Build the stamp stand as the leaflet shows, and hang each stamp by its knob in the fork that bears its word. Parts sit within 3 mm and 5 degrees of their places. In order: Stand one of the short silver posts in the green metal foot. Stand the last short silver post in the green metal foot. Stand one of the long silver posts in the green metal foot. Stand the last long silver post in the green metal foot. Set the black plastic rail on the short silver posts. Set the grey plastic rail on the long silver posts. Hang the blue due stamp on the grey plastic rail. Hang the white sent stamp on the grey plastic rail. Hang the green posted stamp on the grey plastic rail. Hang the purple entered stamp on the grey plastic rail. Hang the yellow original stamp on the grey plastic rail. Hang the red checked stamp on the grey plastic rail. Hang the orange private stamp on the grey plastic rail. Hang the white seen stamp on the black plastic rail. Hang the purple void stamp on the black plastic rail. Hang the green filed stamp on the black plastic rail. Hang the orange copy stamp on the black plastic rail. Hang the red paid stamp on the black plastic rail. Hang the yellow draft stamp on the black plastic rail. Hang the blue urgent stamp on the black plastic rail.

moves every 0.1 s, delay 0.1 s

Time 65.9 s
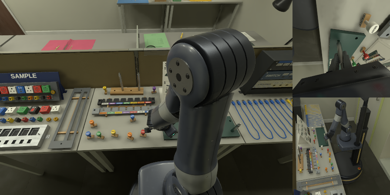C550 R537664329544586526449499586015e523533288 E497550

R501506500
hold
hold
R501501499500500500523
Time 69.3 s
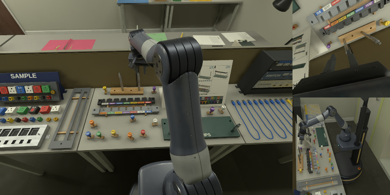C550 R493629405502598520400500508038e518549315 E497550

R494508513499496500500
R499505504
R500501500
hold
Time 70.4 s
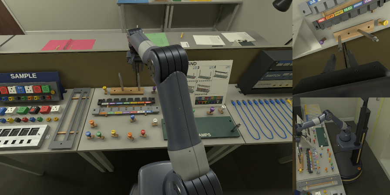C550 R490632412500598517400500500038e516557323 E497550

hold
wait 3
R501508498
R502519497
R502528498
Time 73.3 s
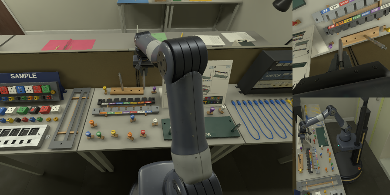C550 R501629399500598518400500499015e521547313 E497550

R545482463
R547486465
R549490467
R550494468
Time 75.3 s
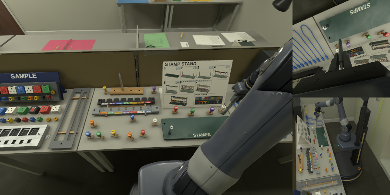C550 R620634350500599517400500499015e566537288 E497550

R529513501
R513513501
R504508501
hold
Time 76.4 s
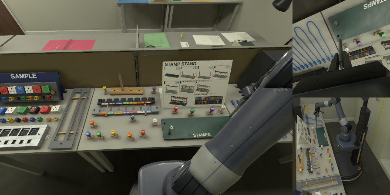C550 R628640351500599517400500500015e573541291 E497550

hold
hold
R500499500
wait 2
R502502494
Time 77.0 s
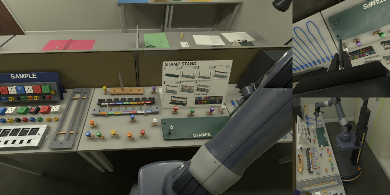C550 R628640351500599517400500500015e572541291 E497550

R505504489
R505506490
R503508493
R501510496
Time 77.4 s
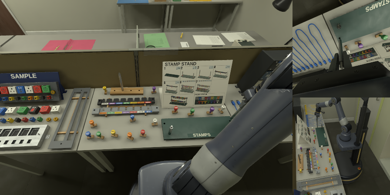C550 R630642347500599517400500500015e573541291 E497550

R500509499
R499509500
R499510500
R500508500
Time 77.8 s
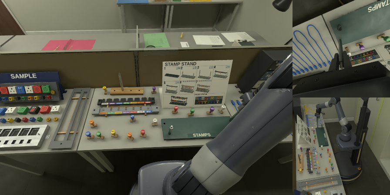C550 R630646347500599517400500500015e575542291 E497550

R500505500
hold
R499501499
hold
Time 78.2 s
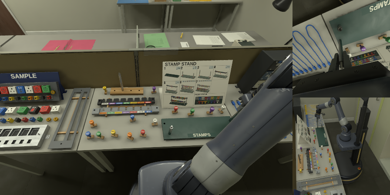C550 R630648347500599517400500499015e576543292 E497550

hold
R500501500500500500523
hold
hold
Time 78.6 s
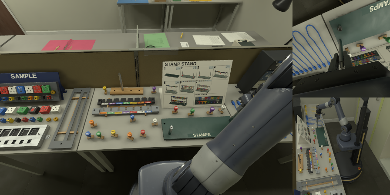C550 R630648347500599517400500499022e576543292 E497550

R499500499
hold
hold
hold
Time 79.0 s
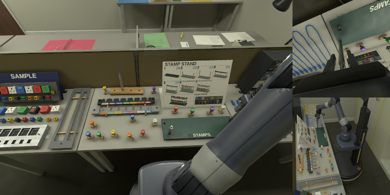C550 R630649347500599517400500499038e576543292 E497550

hold
R500486499
R500472497
R499460488
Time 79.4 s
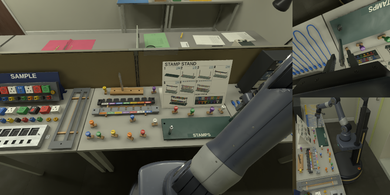C550 R630645347500599517400500499038e575542291 E497550

R497453479
R491448474
R484449476
R471453484
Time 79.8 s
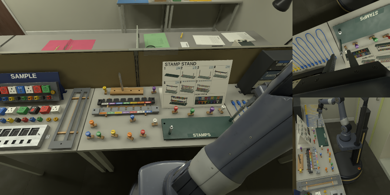C550 R627624338501598517400501500038e566535282 E497550

R459459493
R450472504
R445484513
R444495521
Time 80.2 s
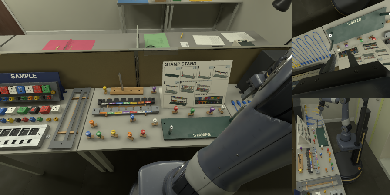C550 R608608337501598517400501500038e550529271 E497550

R444501525
R445507528
R446510529
R447512530
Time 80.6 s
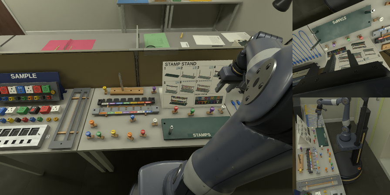C550 R584609348501599517400501500038e543528268 E497550

R448514531
R448514531
R447514531
R447513531
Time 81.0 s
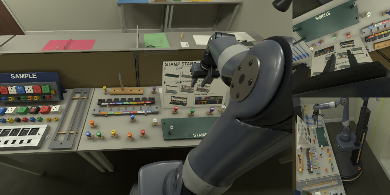C550 R561615362501599517400501500038e541528273 E497550

R447513530
R446512530
R445511530
R445510529
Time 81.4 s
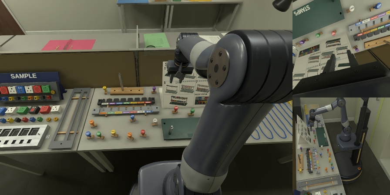C550 R538620375501599517400501500038e538531284 E497550

R445510528
R445510528
R444509528
R445508526
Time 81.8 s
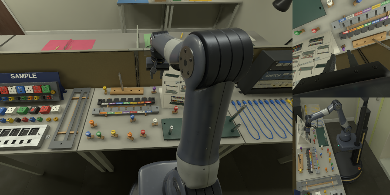C550 R513624387501598517400501500038e530536297 E497550

R445507525
R444506525501499500500
R444505525
R445504524
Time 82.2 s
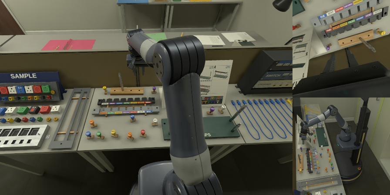C550 R488627399501598518400501499038e519545310 E497550

R447504523
R450503521
R456502518
R470505512
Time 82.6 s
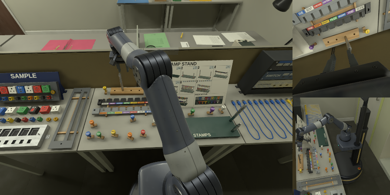C550 R466629409501598518400501499038e505561322 E497550

R486508506
R496504502
hold
hold
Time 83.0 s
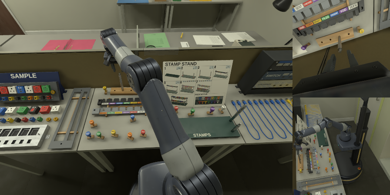C550 R459632412501598518400501499038e500570327 E497550

hold
R501499500
hold
hold
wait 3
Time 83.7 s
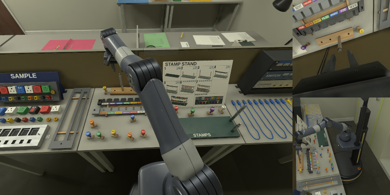C550 R459632412501598518400501499038e500570327 E497550

hold
hold
R503498499
hold
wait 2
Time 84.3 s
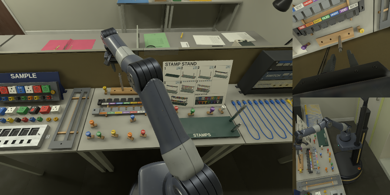C550 R460632412501598518400501499038e500570327 E497550

R503509499
R504519499
R504528499
R502531499
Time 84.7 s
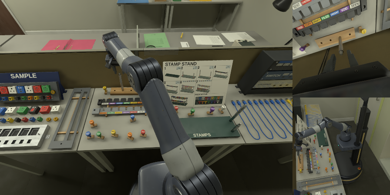C550 R461639412501598518400501499038e500571327 E497550

R501526499
R501517499
R501507499
R501501499
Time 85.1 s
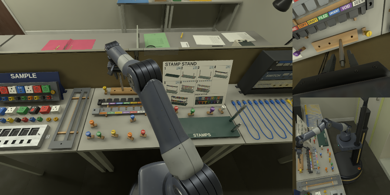C550 R461648412501598518400501499038e500572328 E497550

hold
R501499499500500500462
hold
hold
hold
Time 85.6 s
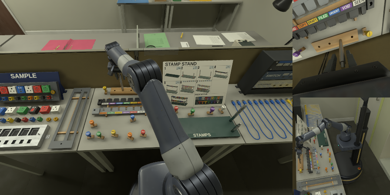C550 R461648412501598518400501499024e500573328 E497550

hold
hold
hold
hold
R501487499
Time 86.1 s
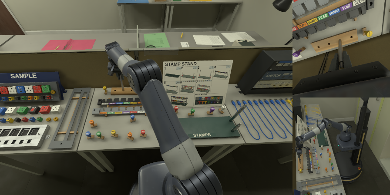C550 R461648412501598518400501499015e500572328 E497550

R502475498
R510472492
R519476484
R530479474
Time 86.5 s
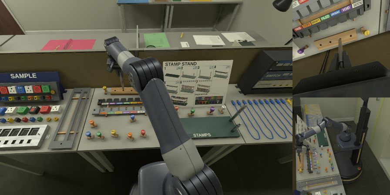C550 R462640410501598518400501499015e501568326 E497550

R540481467
R545483462
R546486461
R545491461
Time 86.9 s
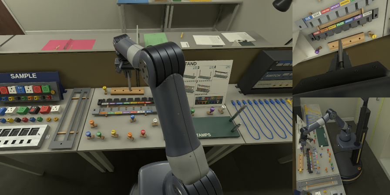C550 R478632397500598519400500499015e512549313 E497550

R547494460
R546498460
R546501459
R544504458
